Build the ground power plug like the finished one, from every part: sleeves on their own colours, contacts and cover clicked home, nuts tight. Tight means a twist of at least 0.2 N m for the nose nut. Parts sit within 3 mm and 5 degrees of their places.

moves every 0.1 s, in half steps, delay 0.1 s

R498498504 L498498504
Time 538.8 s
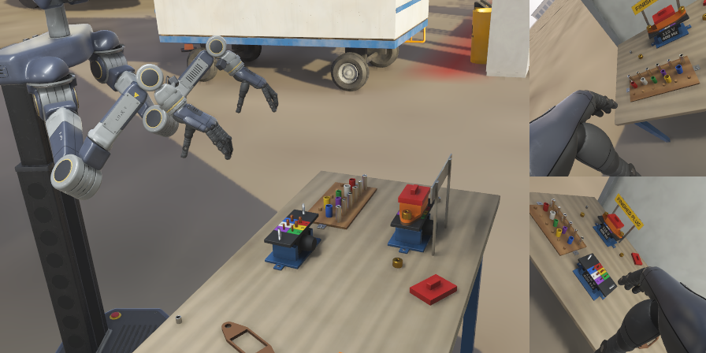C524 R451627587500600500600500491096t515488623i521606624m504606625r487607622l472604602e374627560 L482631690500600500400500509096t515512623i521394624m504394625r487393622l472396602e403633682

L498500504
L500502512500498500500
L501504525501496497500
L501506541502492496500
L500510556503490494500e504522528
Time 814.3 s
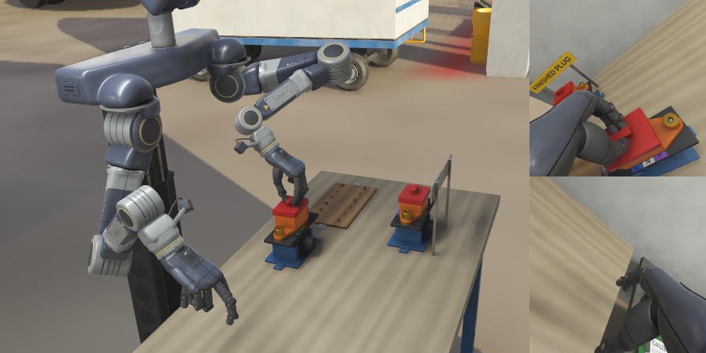C524 R459665473500600500589500454095t515492624i523602626m506602626r490540566l479539559e397664526 L504664586502600497411503545009t515466624i524442625m507442625r490457556l478458551e540586638

hold
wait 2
L498504501
L498510501
L499516503
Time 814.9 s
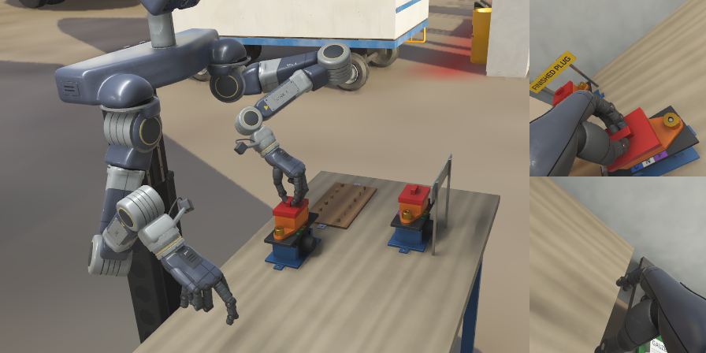C524 R459665473500600500589500454095t515492624i523602626m506602626r490540566l479539559e397664526 L504664586502600497411503545009t515466624i524442625m507442625r490457556l478458551e540587637

L499520503e502508495
L497524504e499514489
L497534504t501484495e503518489
L499534503e503522492
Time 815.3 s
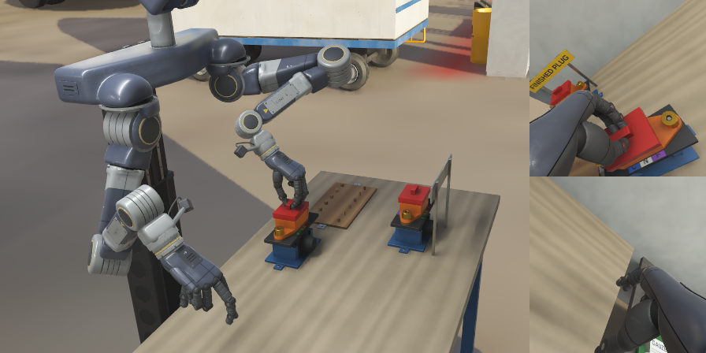C524 R459665473500600500589500454095t515492624i523602626m506602626r490540566l479539559e397664526 L504666586503600496411504545009t515465624i524441625m507441625r490457556l478458551e541588637

hold
hold
L501524502
L501514502
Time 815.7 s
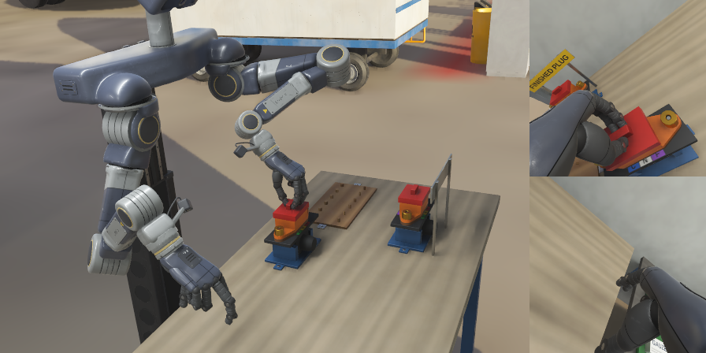C524 R459665473500600500589500454095t515492624i523602626m506602626r490540566l479539559e397664527 L504666586502600496411504545009t515464623i524440625m507440625r490457556l478458551e541588637

L501504502
L499496503
L497494504
hold
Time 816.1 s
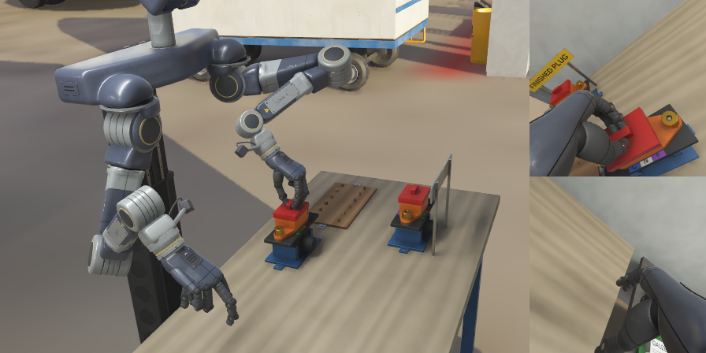C524 R459665473500600500589500454095t515492624i523602626m506602626r490540566l479539559e397664526 L504666586501600497410503544009t515465624i524441625m507441625r490457556l478458551e541588638

hold
hold
L498496501
Le503508510
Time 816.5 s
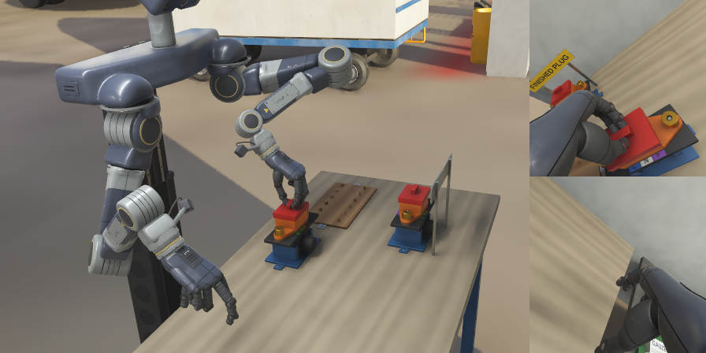C524 R459665473500600500589500454095t515492624i523602626m506602626r490540566l479539559e397664526 L504666586502600497411503545009t515465624i524441625m507441625r490457556l478458551e541588637

Le503528519
Le504538525
Lt501492498i499504499m499504499
L498498501t500499500i500501500m500501500e502512508
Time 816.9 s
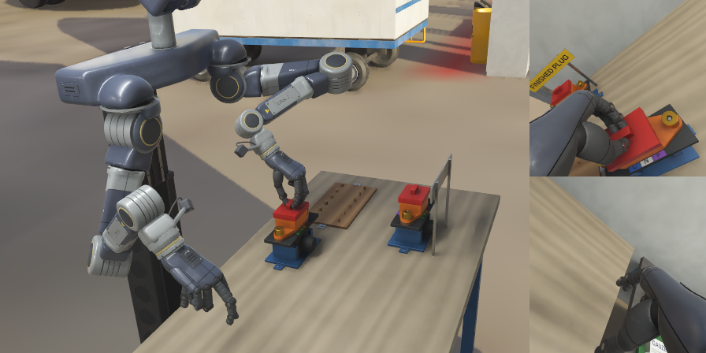C524 R459665473500600500589500454095t515492624i523602626m506602626r490540566l479539559e397664526 L504666586502600497410503544009t515465624i524441625m507441625r490457556l478458551e541593640

L498500501t500501500i500499500m500499500
L499502503t500502500i500497500m500497500
Lt500503499i500496499m500496499
L499498503t500508500i500492500m500492500r500501502l500501501
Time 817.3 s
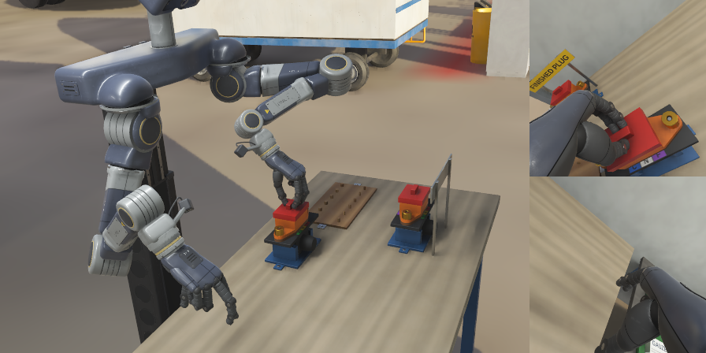C524 R459665473500600500589500454095t515492624i523602626m506602626r490540566l479539559e397664526 L504666586502600497411503545014t515468624i524439626m507438626r490457556l478458551e541595641

L499486503t500515500i500485500m500485500r500504504l501503503
L497464504t500520500i500480500m500480500r500501505l500501504
L509448509r500501503l500501503
L530442518r500499504l501501505e494446578
